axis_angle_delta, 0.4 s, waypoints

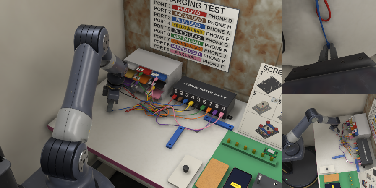R 515 214 16, -15 18 -97, -79 -61 1, 11. Base. Camera -325 -537 980, 65 44 -62, 55 -83 -2

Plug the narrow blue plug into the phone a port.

position: 0.1 1.0 1.9; rotation: -0.37 0.91 0.17 0.9; gripper: 0.5
base: 0.0 0.0 0.0
